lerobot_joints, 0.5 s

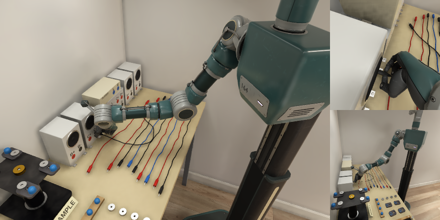R joints 21 13 0 68 -20 -86 133, 555 -376 33, 45 -6 -89, -58 -78 -24, 4, tips 16 33 106, 18 59 108, 6 45 63, -10 43 56, -22 42 51. Torso joints 875. Base. Camera 475 440 776, -22 -77 -60, -97 25 4
{"j1.pos": 21.0, "j2.pos": 12.6, "j3.pos": 0.1, "j4.pos": 67.5, "j5.pos": -19.6, "j6.pos": -85.9, "j7.pos": 133.3, "grip.pos": 4, "thumb_x.pos": 15.8, "thumb_y.pos": 33.5, "thumb_z.pos": 105.8, "index_x.pos": 18.1, "index_y.pos": 59.1, "index_z.pos": 108.3, "middle_x.pos": 6.4, "middle_y.pos": 45.2, "middle_z.pos": 63.2, "ring_x.pos": -10.2, "ring_y.pos": 43.2, "ring_z.pos": 56.0, "little_x.pos": -21.7, "little_y.pos": 41.6, "little_z.pos": 50.8, "t1.pos": 875.2, "forward.pos": 0.0, "left.pos": 0.0, "turn_left.pos": 0.0}

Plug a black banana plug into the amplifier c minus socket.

{"j1.pos": 8.1, "j2.pos": 14.4, "j3.pos": 3.0, "j4.pos": 88.2, "j5.pos": -20.5, "j6.pos": -98.1, "j7.pos": 133.6, "grip.pos": 12, "thumb_x.pos": 17.0, "thumb_y.pos": 28.8, "thumb_z.pos": 106.4, "index_x.pos": 17.1, "index_y.pos": 66.1, "index_z.pos": 108.3, "middle_x.pos": 6.4, "middle_y.pos": 44.4, "middle_z.pos": 72.5, "ring_x.pos": -10.1, "ring_y.pos": 41.8, "ring_z.pos": 62.2, "little_x.pos": -20.8, "little_y.pos": 39.4, "little_z.pos": 57.3, "t1.pos": 875.3, "forward.pos": -0.2, "left.pos": 0.2, "turn_left.pos": 0.0}
